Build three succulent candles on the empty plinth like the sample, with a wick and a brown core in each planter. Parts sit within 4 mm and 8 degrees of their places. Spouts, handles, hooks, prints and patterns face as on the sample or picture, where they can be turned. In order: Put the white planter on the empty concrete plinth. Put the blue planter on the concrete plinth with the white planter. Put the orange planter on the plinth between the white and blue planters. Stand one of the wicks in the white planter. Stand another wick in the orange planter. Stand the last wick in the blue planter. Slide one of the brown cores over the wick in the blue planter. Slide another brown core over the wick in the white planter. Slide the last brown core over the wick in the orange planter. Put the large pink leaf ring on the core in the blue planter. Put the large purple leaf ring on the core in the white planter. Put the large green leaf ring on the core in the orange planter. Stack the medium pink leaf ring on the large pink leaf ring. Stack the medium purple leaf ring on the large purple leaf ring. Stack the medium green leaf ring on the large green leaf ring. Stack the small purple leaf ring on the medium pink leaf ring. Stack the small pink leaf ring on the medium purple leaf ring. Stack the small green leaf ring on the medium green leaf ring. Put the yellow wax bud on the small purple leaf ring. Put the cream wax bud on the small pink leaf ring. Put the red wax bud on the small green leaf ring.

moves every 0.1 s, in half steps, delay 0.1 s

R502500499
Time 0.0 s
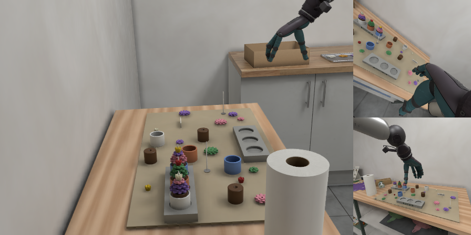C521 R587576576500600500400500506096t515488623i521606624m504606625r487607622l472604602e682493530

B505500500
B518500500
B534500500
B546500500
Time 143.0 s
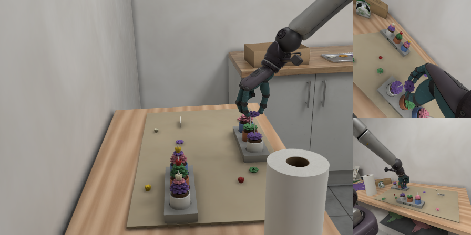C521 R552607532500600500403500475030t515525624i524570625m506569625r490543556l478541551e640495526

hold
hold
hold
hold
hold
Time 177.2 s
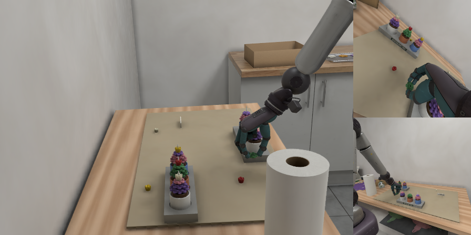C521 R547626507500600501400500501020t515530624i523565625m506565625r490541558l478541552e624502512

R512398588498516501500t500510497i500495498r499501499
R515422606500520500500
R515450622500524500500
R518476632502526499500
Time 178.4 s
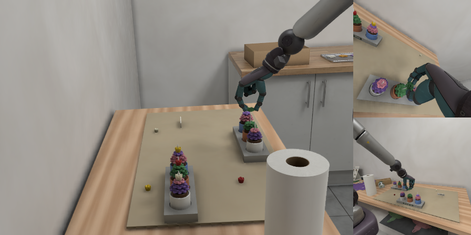C521 R552609548500600500404500527019t515530624i524565625m506565625r490542556l478541551e639496521

hold
R501510502
R500520500
R502528499
R502532499
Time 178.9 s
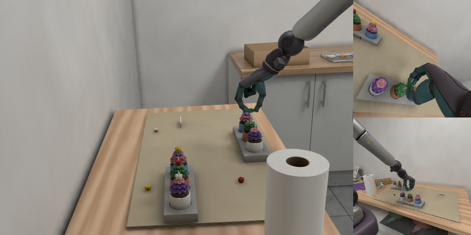C521 R552610548500600500404500528019t515530624i524565625m506565625r490542556l478541551e638496522

R502540501
R503544503t501507498i499497499m500496499r500501499
R503534503t500502500i500499500m500499500r500501500
Rt500499500i500501500m500501500r500499500
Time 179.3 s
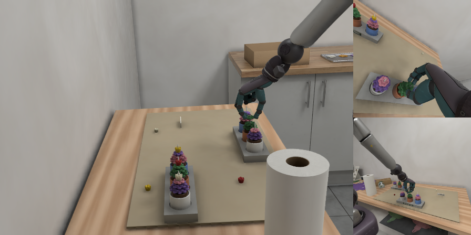C521 R552616548500600500404500527020t515530624i524565625m506565625r490542556l478541551e633497527

R502504499500498500500t500497500i500503500m500503500r500499500
Rt500495500i500505500m500505500
Rt500494500i500506500m500506500r500500503l500499501
Ri500504500r500499504l501498505
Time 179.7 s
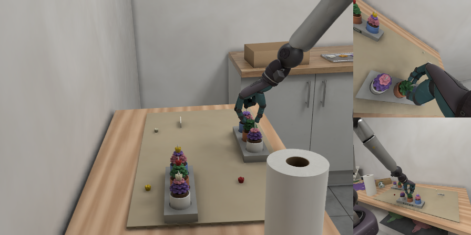C521 R552619548500600500404500527026t515527624i524568625m506568625r490541556l478541551e631497530

Rr500499508l500499504
Rl500499503
Rl500500502
Rr500500502
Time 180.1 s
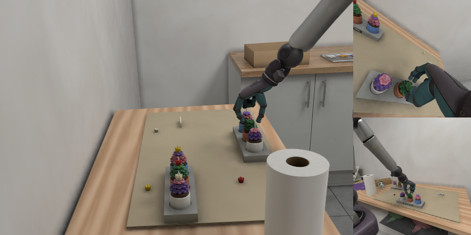C521 R552619548500600500404500527035t515522624i524572625m506572625r490540564l478540556e631497530

Rl501500502
Rr500500501
Rl500500502
hold
R502490501
R502472501
R500454500
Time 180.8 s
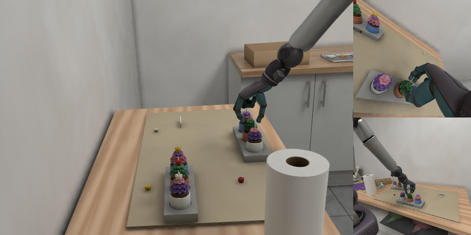C521 R552619548500600500404500527035t515522624i524572625m506572625r490540566l478540559e631497529

R499440498t500504500i500496500m500495500
R494426493
R484420486500498500500t500504500
R458434468500496500500t500501500i499500500m500499500
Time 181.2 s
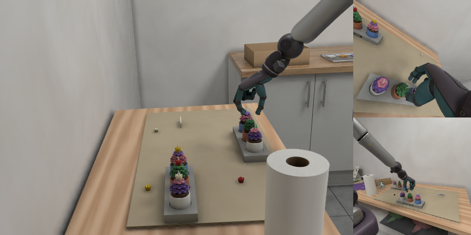C521 R552610547500600500404500527029t515525624i524569625m506569625r490540566l478540559e637496522

R431460447500494500500t501505499i499498500m500498499r500500499l501500499
R407482428500492500500t500501500i499500500m500499500r501500500l501500500
R394494417500490500500t501505499i500498500m500497499r500500499l501500499
R388498413500488500500t500497501i501501501m500501501r500500501l500500501
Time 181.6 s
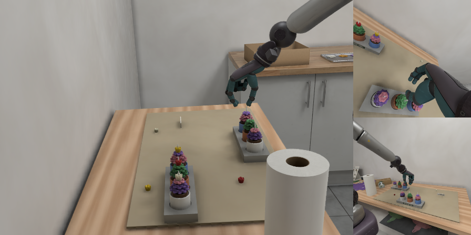C521 R542602540500600500403500524023t515528624i523567625m506566625r490540565l479540559e637497514

R386500411498488501500t500502500i500499500m500499500r499500500
R386500411499488502500t500498501i500501500m500501501r500500501
R388500411499488502500i500499500
R388500411501488502500
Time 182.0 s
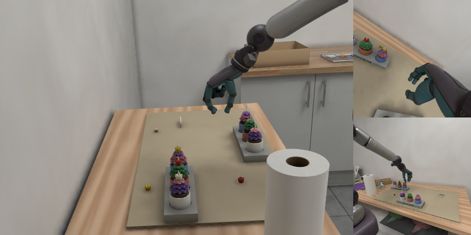C521 R523602526500600500402500517023t515529624i523567625m506566625r490540566l479540559e624504505

R388498411500488500500
R388498413500488500500i500499500
R388498413498488501500
R388500413499488502500
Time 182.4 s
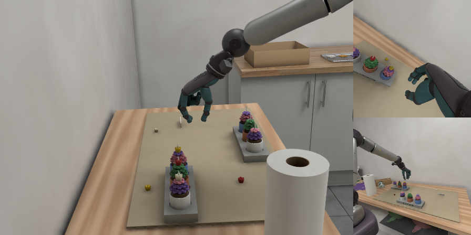C521 R504602511501600501401500511024t515527625i524567625m506566625r490540566l479540559e612514497

R391508414499490502500
R401530422499490502500
R415558432498492501500
R428588443498492501500
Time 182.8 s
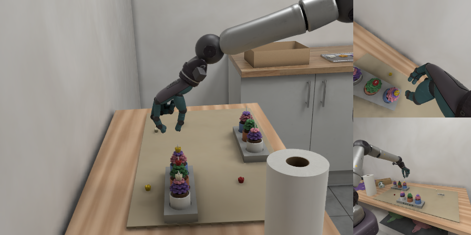C521 R486603497500600501400500505024t515527625i524566625m506566625r490540566l479540559e599527494

R437608453499494502500
R447618459499494502500
R455616465
R471598477
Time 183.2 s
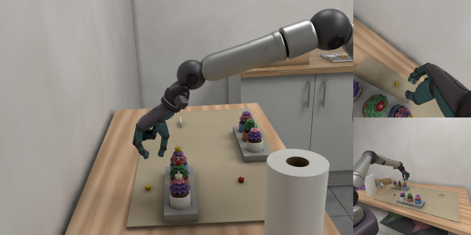C521 R475619488500600500400500501024t515527625i524566625m506566625r490540566l479540559e588543493

R484574488501498502500
R495544495
R498522501
R500508500
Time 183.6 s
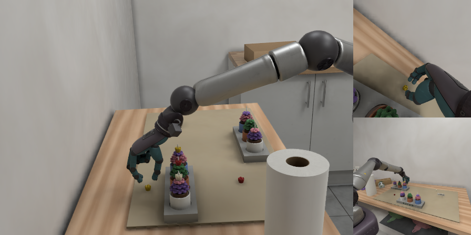C521 R471633485500600500400500499024t515527625i524566625m506566625r490540566l479540559e583554492

hold
hold
hold
R503500503
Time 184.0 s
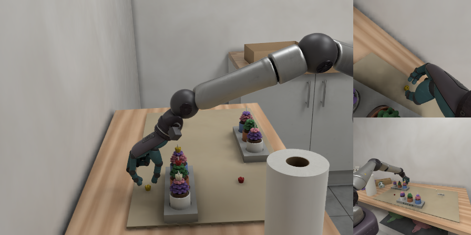C521 R470634484500600500400500499024t515527625i524566625m506566625r490540566l479540559e582555492

R503510503
R503520503t500506500i500495500m500495500
R503528503e495522497
R503526503498500499500i500494500m500495500e495522497
R502516501t500505500i500494500m500494500e496516499
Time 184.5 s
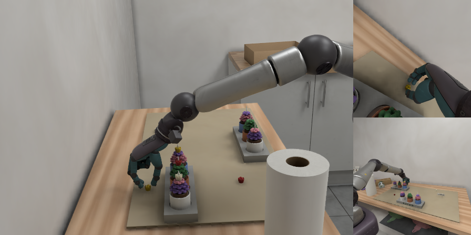C521 R470637485500600501400500499016t515531625i524563626m506563626r490540566l479540559e582556492

R502506501t500505500i500494500m500495500
Rt500500499i500499500m500494500
Rt500504499i499497499m500498499
Rt501509497i499496498m500497498r500500498l500500498
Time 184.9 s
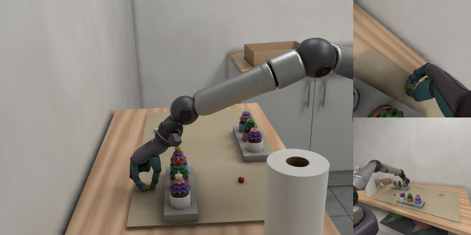C521 R470639485500600500400500499010t515533625i524559626m506558626r490540566l479540559e582557492

Rr500500497
Rl501500497
Rt500508498i499496499r500500497
Rr500500497l501501498
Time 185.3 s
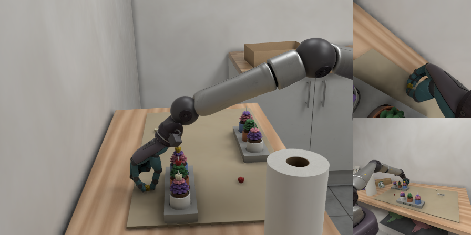C521 R471639485500600500400500499008t516534624i524558625m506558625r490540564l479540557e582558492

Rr500500497l500500498
hold
Rr500500497l500500498
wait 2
R506472507r499501499l500501499
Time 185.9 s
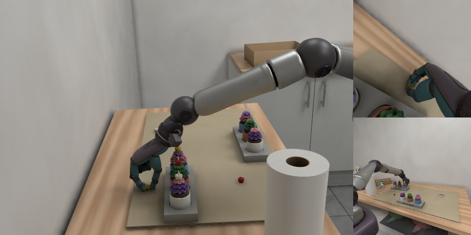C521 R471639485500600500400500499008t515534624i524558626m506558625r490540559l479540554e582558492

R511444511501498502500
R523406525
R537382537500496500500r500502499
R549370549500496500500
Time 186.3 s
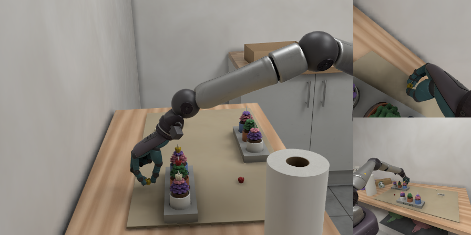C521 R472633486500600500400500499008t515535624i524558626m506558625r490541558l478541553e584552492

R557372557500494500500
R571392569500492500500
R584416585499492498500e564392544
R596448598499492498500
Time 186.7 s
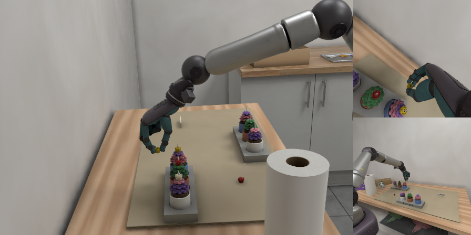C521 R480613495499600500400499496008t515535624i524558626m506558625r490542557l478541553e592532497

R604472604499490498500
R609490607500490500500
R611496608500490500500
R611498608500490500500
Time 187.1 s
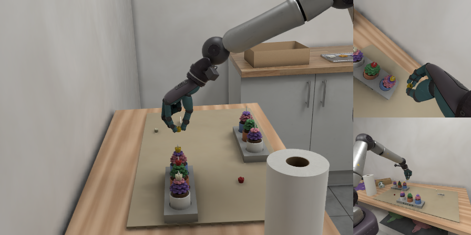C521 R496606511500600499400500491008t515535624i524558626m506558625r490542557l478541553e602516508

R609498609502488499500
R609498609501488498500
R609498609499490498500
R609498609499490498500e564464572
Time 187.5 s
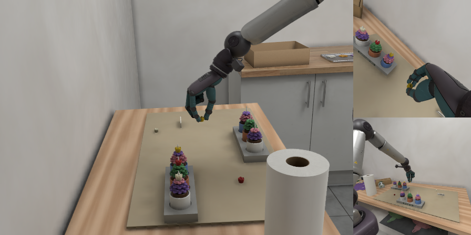C521 R513606528499600500401499485008t515535624i524558626m506558625r490542557l478541553e613505523

R609498609500490500500e563470561
R609498609500488500500e560474552
R609498609500488500500
R609500607500488500500
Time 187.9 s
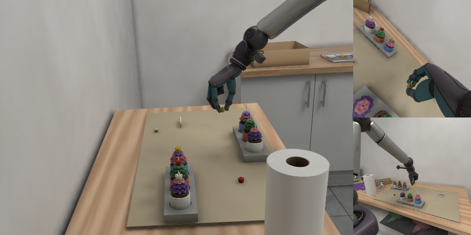C521 R531606546500600500402500479008t515535624i524558626m506558625r490542557l478541553e623500534

R604502604500490500500
R586508584500492500500
R563514561
R537514535
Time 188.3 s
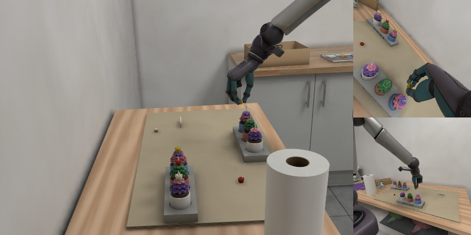C521 R547606563499600500404499474008t515535624i524558626m506558625r490542557l478541553e631497540

R520510519
hold
hold
Rt499508498
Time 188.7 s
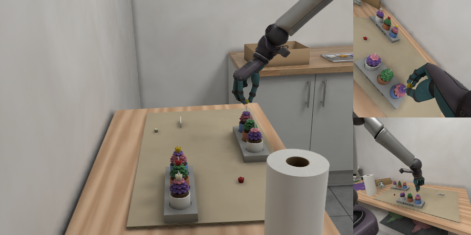C521 R552608567500600500404499473008t515535624i524558626m506558625r490542557l478541553e631497542

hold
R502498501500498500500
hold
hold
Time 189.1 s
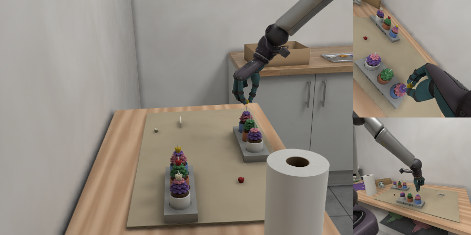C521 R552608567500600500404500472008t515535625i524558626m506558625r490542557l478541553e631497542

hold
R502508499500502500500
R504518499500506500500
R504524499
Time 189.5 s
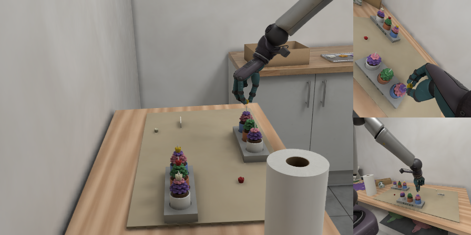C521 R552609568500600500404500472008t515535625i524558626m506558625r490542557l478541553e631498542

R502526499500506500500
R502530499500508500500
R502532499500508500500t500506499i500496499
R502524499t500502500i500499500m500499500
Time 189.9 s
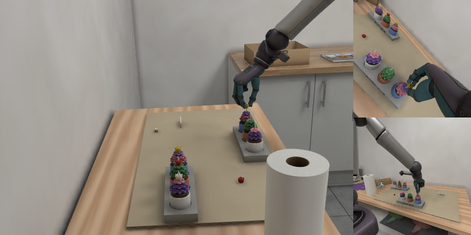C521 R552613567500600500403500475008t515535625i524558626m506558625r490542557l478541553e629498543

R502512499500504500500t500499500i500501500m500501500
Rt500497500i500504500m500503500
Rt500495500i500505500m500505500
Rt500495499i500506499m500506499r500498503l500498502
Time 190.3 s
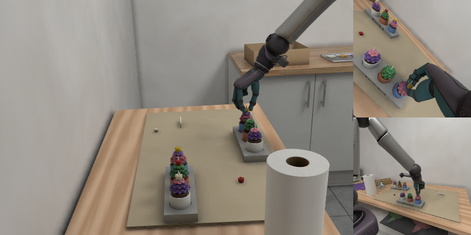C521 R552616567500600500402500478012t515533625i524560626m506560626r490542557l478541553e627499544

Rt500498500i499503500m500504500r500497504l500499504
Rm500501500r500497504l500499503
Rt501500500r500500505
Rl501500502
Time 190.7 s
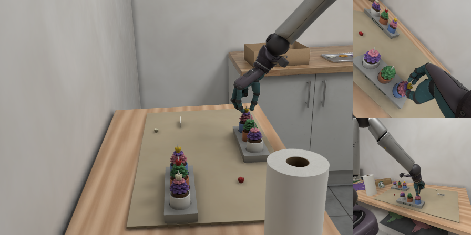C521 R552616567500600500402500478021t514529625i523565626m506565625r490539561l478540556e627499544

Rr500501503
Rr500500502
Rl500500502
hold
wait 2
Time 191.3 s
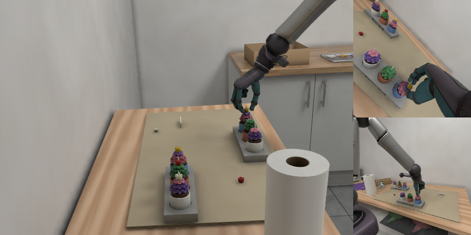C521 R552616567500600500402500478020t515529625i523565626m506564625r490540566l478540559e627499544

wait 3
R502468499t500498500i500502500m500502500
R500440500
R484424502500502500500
R465430510500506500500
R430458517500512500500
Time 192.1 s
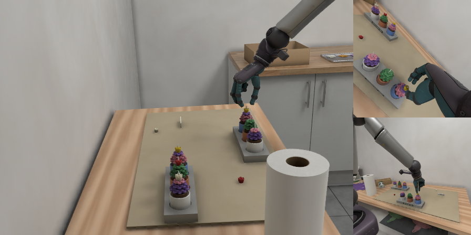C521 R551609567500600500402500479024t515527625i523567626m506566625r490540566l478540559e631497541

R399486526500518500500
R379516529500520500500
R371534530500522500500e390550508
R371546530501522502500
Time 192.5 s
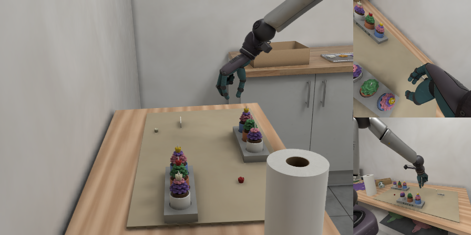C521 R537605571500600499401500487024t515527625i523567626m506566625r490540566l478540559e624500541

R373550529502522501500
R373554529502522501500
R374554531501522502500
R372554532501522502500
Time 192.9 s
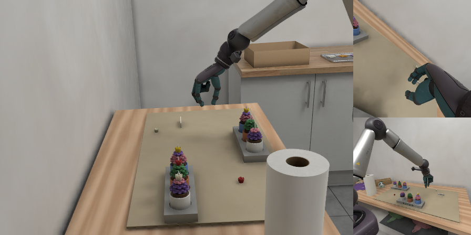C521 R516613576501600500400501499024t515527625i523567626m506566625r490540566l478540559e605510542

R372554532501522502500
R372554532501522502500
R374554531501522502500e403630488
R375554529501520502500
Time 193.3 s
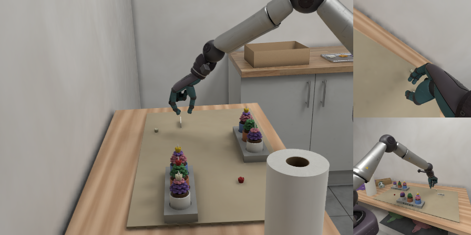C521 R495621581501600499401501511024t515527625i523567626m506566625r490540566l478540559e588526542

R383554526501520502500
R408550519501516502500
R435542514501512502500
R463528508
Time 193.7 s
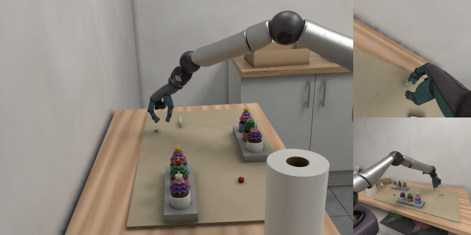C521 R476630585501600499402501522024t515527625i523567626m506566625r490540566l478540559e576548541

R483516505
hold
hold
hold
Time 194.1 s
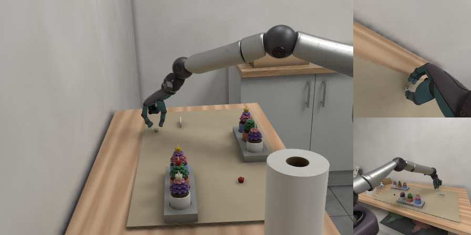C521 R471634586500600499403500525024t515527625i523567626m506566625r490540566l478540559e573556543

hold
R502510501
R504522501t500506500i500493500m500495500
R504528501
R504528501t500506500i500493500m500494500
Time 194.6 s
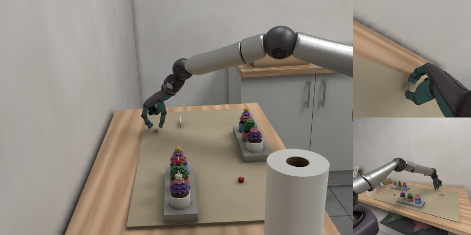C521 R471636586500600500403500525022t515528625i523565626m506565626r490540566l478540559e573557543

Rt500505500i500493500m500494500
R502510501t500505500i500493500m500494500
Rt500502499i500497499m500499499
Rt500507497i500498498m500498498r500500499l501500499
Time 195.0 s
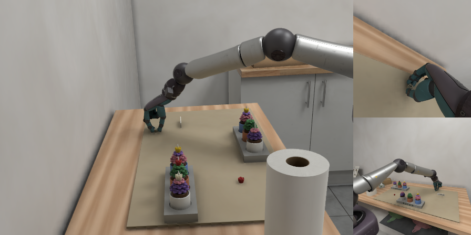C521 R471639587500600500403500525010t515533625i524557627m506559626r490540566l478540559e572558544

Rt501509497i499498498m500497498r500500497l501500497
Ri499497499
Rr500500497
Rr500500497l500500498
